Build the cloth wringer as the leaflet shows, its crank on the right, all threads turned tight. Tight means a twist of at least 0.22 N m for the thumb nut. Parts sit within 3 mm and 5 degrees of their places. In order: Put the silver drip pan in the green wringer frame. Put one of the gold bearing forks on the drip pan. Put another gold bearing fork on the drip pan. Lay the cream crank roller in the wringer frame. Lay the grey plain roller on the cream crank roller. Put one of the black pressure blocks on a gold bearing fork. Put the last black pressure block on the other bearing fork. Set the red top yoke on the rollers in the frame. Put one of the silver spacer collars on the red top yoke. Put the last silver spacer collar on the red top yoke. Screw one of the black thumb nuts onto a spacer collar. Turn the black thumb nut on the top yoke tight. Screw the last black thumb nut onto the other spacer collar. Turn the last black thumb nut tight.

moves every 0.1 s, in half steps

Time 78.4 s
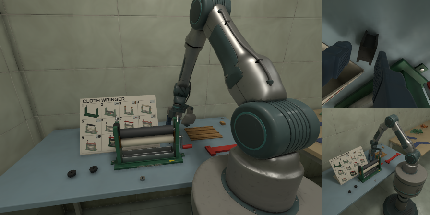C519 R511605440482598488557500418039e538464396

R499522498
R498520501
R498516505
R499508503
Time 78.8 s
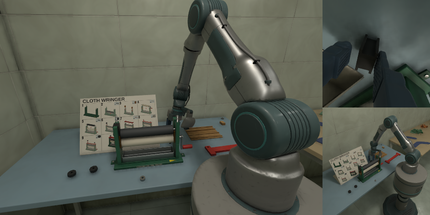C519 R511609440482598488557500418039e537467399

hold
hold
R501496497500500500461
hold
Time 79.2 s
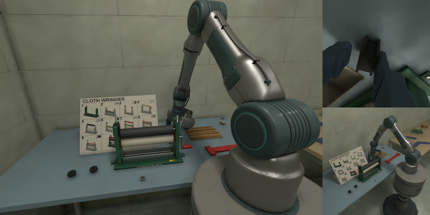C519 R511610440482598488557500418039e537467399

R502498499
hold
hold
hold
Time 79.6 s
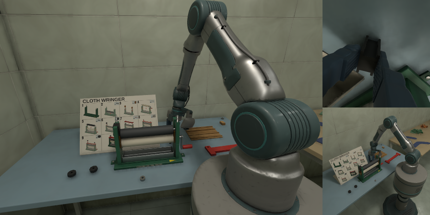C519 R511610441482598488557500418024e537467399

hold
hold
R501474497
R501448497500498500500
R501418497500484500500
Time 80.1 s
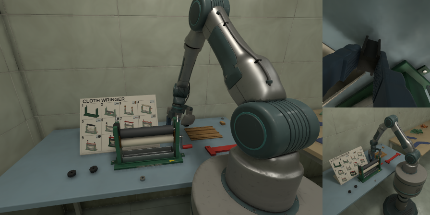C519 R511603440482598488558500418024e538464396

R503404496500468500500
R506392499500456500500
R508386498500452500500
R511384499500450500500
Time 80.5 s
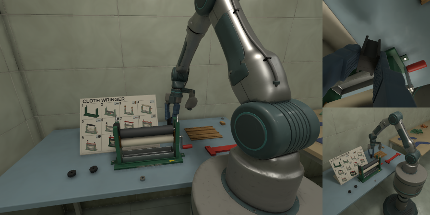C519 R511584440486598484577501436024e540455386

R513384495497450499500
R517390477497450499500
R518398457500450500500
R515410431500450500500
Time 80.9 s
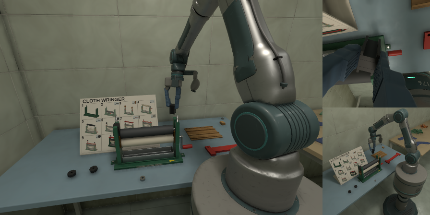C519 R515560435494598480596500471024e543447374

R510422413499452498500
R506436401499452498500
R505450400497452499500
R506484418497460499500
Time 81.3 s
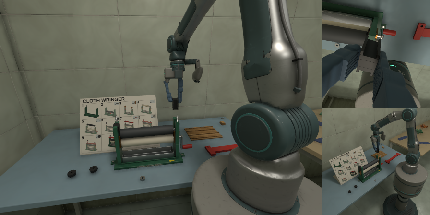C519 R516548415502598479600499505024e547439355

R504518444498472501500
R503542471498486501500
R502544487
R503528496
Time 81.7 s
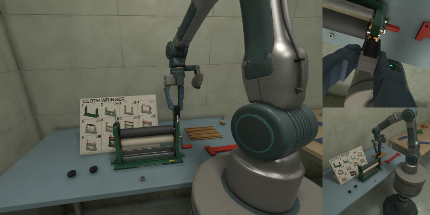C519 R516557410504598479599499514024e547439353

hold
hold
hold
R501506497
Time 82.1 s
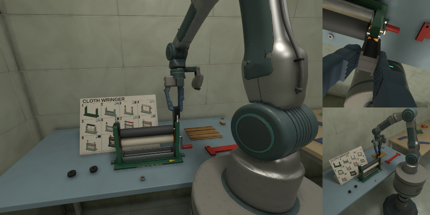C519 R516557410504598479599499514024e546439354

R501516497
R501522497
R504522498
R504530498
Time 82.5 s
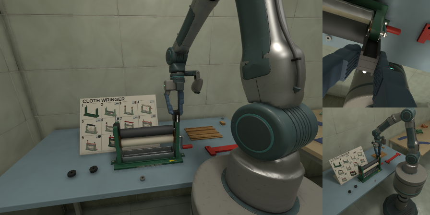C519 R516562410504598479599499514024e545440356

R502540499
R501542497
R501536497
R501526497
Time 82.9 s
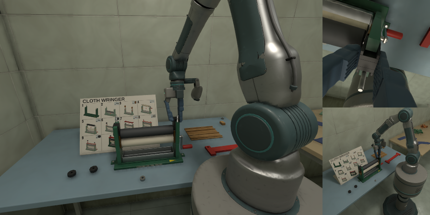C519 R516570410504598479599499514024e543442361

R502518499
R504508498
hold
hold
R501498497
